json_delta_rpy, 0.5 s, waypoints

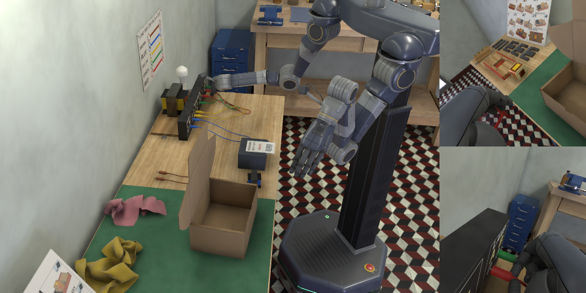R 377 -698 27, 23 -42 -88, -49 -83 27, 0, tips 15 38 104, 19 54 108, 7 44 66, -9 40 58, -21 40 53. L 446 303 306, 14 -17 -98, -78 -63 0, 96, tips 15 12 123, 21 -106 124, 4 -106 125, -13 -107 122, -28 -104 102. Base. Camera 1036 1195 1089, -29 -77 -57, -93 36 -1

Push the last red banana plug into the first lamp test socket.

{"right": {"position": {"x": 17.4, "y": -3.8, "z": 4.4}, "rotation": {"roll": -0.4, "pitch": -0.4, "yaw": 1.0}, "thumb": {"thumb_x": 5.0, "thumb_y": 17.0, "thumb_z": -10.0}, "index": {"index_x": 5.0, "index_y": -19.0, "index_z": -14.0}, "middle": {"middle_x": 0.0, "middle_y": 1.0, "middle_z": -2.9}, "ring": {"ring_x": -0.7, "ring_y": 2.4, "ring_z": -2.8}, "little": {"little_x": -0.2, "little_y": 1.7, "little_z": -2.1}}, "left": {"position": {"x": 0.8, "y": -0.2, "z": -0.3}, "rotation": {"roll": 0.1, "pitch": 0.0, "yaw": 0.0}}, "base": {"forward": 0.3, "left": -0.1, "turn_left": 0.1}}
